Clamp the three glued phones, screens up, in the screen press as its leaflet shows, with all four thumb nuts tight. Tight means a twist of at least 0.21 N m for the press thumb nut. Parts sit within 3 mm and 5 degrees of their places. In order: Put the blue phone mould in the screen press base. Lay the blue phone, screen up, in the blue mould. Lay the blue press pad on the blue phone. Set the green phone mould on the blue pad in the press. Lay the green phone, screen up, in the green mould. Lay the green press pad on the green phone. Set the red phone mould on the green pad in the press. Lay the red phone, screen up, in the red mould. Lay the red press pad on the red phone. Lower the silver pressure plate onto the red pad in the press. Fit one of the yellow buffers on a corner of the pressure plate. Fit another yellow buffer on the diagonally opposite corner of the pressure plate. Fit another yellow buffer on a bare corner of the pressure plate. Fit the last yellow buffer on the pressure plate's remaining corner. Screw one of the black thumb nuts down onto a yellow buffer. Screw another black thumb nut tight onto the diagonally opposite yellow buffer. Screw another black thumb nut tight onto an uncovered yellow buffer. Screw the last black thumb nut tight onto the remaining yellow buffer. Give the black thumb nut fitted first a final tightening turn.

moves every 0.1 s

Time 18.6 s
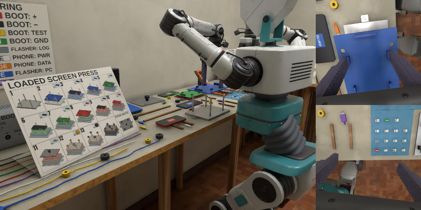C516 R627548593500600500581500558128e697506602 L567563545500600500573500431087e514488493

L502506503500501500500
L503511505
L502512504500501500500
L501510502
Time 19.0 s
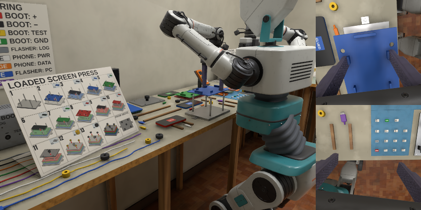C516 R627548593500600500581500558128e697506602 L568567547500600500572500430087e514489495

L500507500
L500504500
L500502500
hold
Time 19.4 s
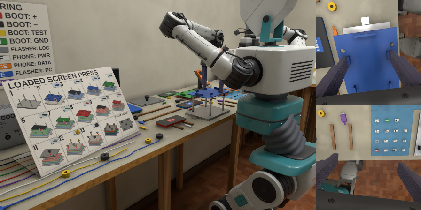C516 R627548593500600500581500558128e697506602 L568569547500600500572500430087e514490496

hold
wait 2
L501500500
L501502500
L500504500
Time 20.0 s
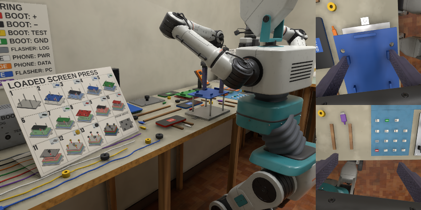C516 R627548593500600500581500558128e697506602 L568570547500600500572500430087e514490496

L500505500
L500505500
L500506500
L500505499
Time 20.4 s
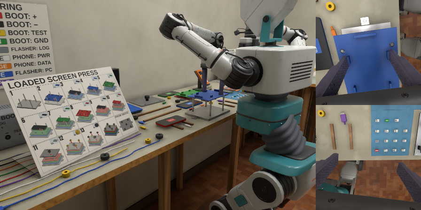C516 R627548593500600500581500558128e697506602 L568572547500600500572500430087e513491497

L500505499
L500505500
L500504500499500501500
L500499500500500500500
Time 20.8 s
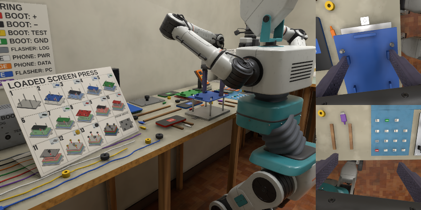C516 R627548592500600500581500558128e697506602 L568573547499600501572501430087e514491497

hold
hold
hold
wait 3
L500501500
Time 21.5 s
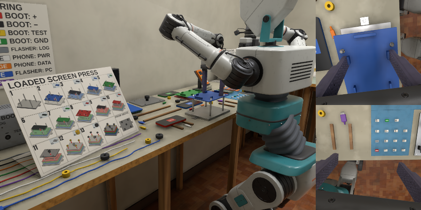C516 R627548593500600500581500558128e697506602 L568573547500600500572500430087e513491497

hold
L500502500
hold
L500503500
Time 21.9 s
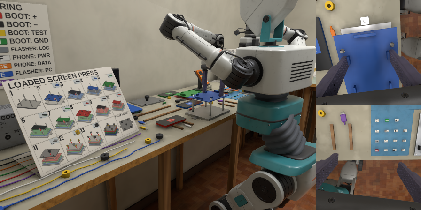C516 R627548593500600500581500558128e697506602 L568573547499600500572501430087e514491497

hold
L500500500500500500500
L500500501
hold
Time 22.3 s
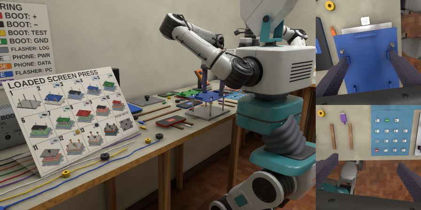C516 R627548593500600500581500558128e697506602 L568573547499600501572501430087e514491497

hold
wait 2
L500500500499500500500
L500500500499501500500
L500501500
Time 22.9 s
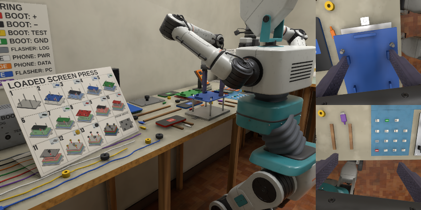C516 R627548593500600500581500558128e697506602 L568574547500600500572500430087e514492498

L501501500
L501501500
L501502500
L500504500
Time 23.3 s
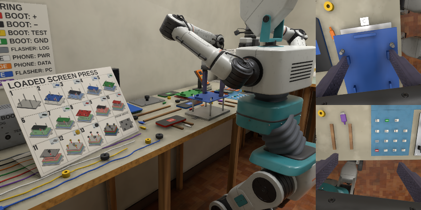C516 R627548593500600500581500558128e697506602 L569574547499600500571500430087e514492498

L500505500
L501506500
L501506500
L500506501
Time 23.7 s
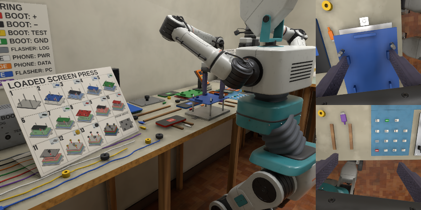C516 R627548593500600500581500558128e697506602 L569577547499600500571500430087e514493499

L500505501
L500504501
L501504500
L501504500
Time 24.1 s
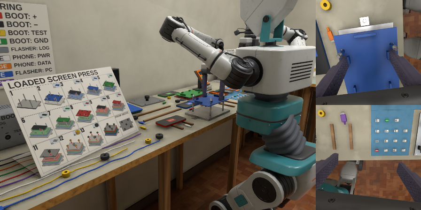C516 R627548593500600500581500558128e697506602 L569579547499600500571500430087e513494500

L500504500
L500504500
L500505501
L499505501
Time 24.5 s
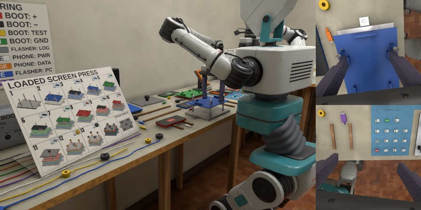C516 R627548593500600500581500558128e697506602 L569581547500600500571500430087e513494501

L500505500
L500506500
L500506500
L500505500
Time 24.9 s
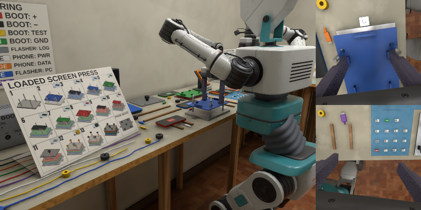C516 R627548593500600500581500558128e697506602 L569584547500600500571500430087e513496501

L500505500
L500505500
L500505500
L501505500
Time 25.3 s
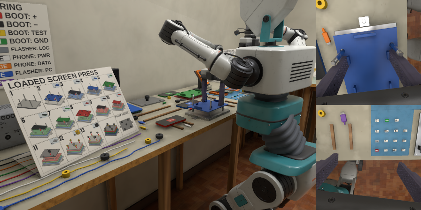C516 R627548593500600500581500558128e697506602 L569586547500600500571500430087e513497502

L501505500
L501504500
L501504501
L501505501
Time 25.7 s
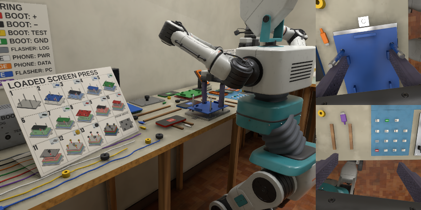C516 R627548593500600500581500558128e697506602 L569588547499600500571500430087e513497503

L501505501
L501505501
L501505501
L501505501
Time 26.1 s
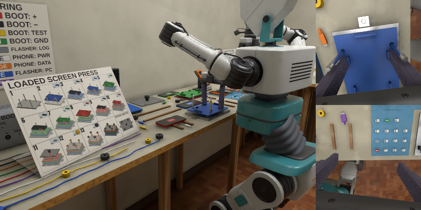C516 R627548593500600500581500558128e697506602 L569590547499600500571500430087e513498504

L501505501
L500505501
hold
hold
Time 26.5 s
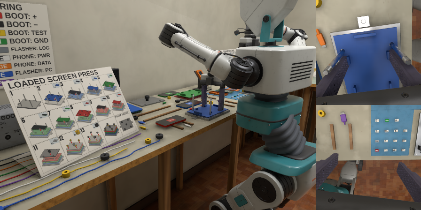C516 R627548593500600500581500558128e697506602 L568593547499600499571500430087e513499505

L500500501500500499514
L500500501500500499512
hold
hold
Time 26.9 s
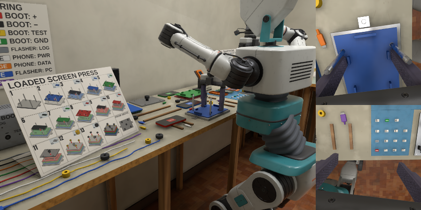C516 R627548593500600500581500558128e697506602 L569593548500600500571499430102e512500504

hold
L501492500
L501481500500500500495e503488494
L500466499
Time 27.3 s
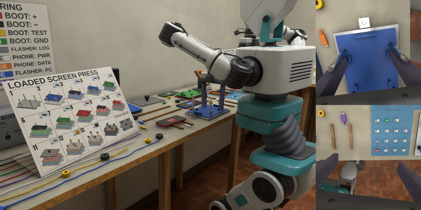C516 R627548593500600500581500558128e697506602 L569590548500600500571499430094e513497503

R500500500500500500467 L500453499
R492501499500504500500 L496445499500499500500
R482503497500509500500 L490443500500496500500
R468506495500515500500 L470463503499489500500
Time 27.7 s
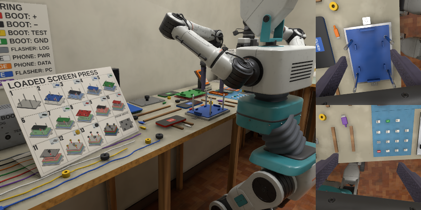C516 R623549592500600500585500553118e694504603 L567566548500600500573500432094e513490495

R456509493500520500500 L448489507499481500500e486504475
R446512490500525500500 L435505510499477500500e483510475
R442515488500528501500 L432508510500476501500
R441516488500529501500 L434509507500475501500
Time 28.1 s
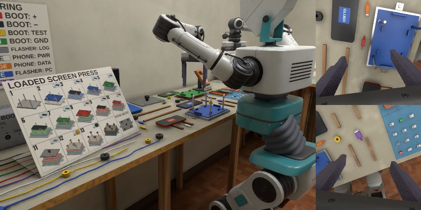C516 R601554588501600500598499519095e673498605 L541564551501600500591499458094e506494484

R441515489500529501500e445488492 L435509505500475501500
R439514490500529501500 L435509505500476501500
R437513491500530502500 L436507505500476501500
R435514491500530502500 L437508506500476501500
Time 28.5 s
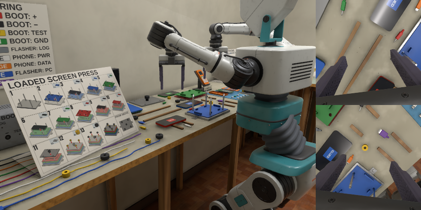C516 R574560583501600500597499474095e647495600 L513568553501600500600499495094e502500479

R435514491501529501500 L436510507500476501500e497507504
R440519491501528501500 L436512508500476501500
R446525492501526502500 L437511509500476502500
R463533495500518502500e468517484 L439510510500477502500
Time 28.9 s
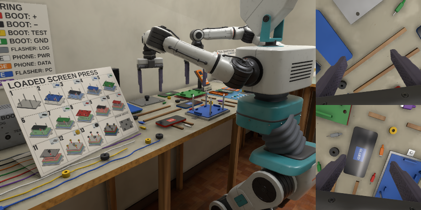C516 R551567579501600500580499440095e622500589 L489571556502600500596498526094e501504483

R481538498500510502500e483515494 L441507511500479501500
R491535500500505502500 L447507510500481501500
R496527500 L456510506500483502500
R498519500 L464513503500486502500
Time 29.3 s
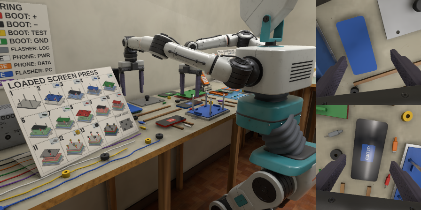C516 R543582578500600500571500429095e617506588 L464575559502600500584498555094e503511497

R499509500 L478516502500492502500
R500502501500500500500 L491516502501497502500
L497509501
hold
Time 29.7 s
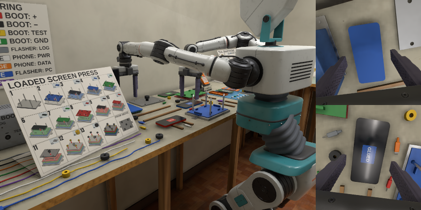C516 R543586578500600500571500429095e616508588 L456581559501600500577499564094e503516501

R500500500
hold
R501503501
R503512504
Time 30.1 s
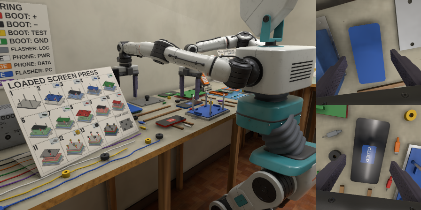C516 R543586578500600500571500429095e617508588 L456581559500600500577500564094e503516501

R504520507
R502521504
R499517500
R499512499
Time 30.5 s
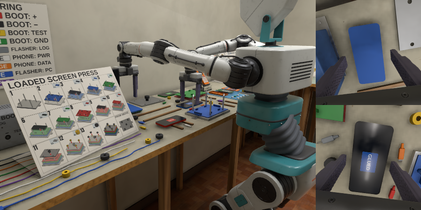C516 R543595580500600500571500429095e617512590 L456581559500600500577500564094e503516500

R500507500500500500474
R500503500
hold
hold
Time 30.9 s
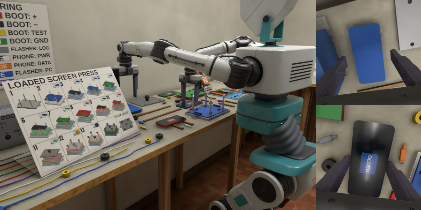C516 R543596580500600500571500429077e616513590 L456581559500600500577500564094e503516500

hold
hold
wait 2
R500489498501499500500 L501509496
R500477497501497500500e502486496 L503518493
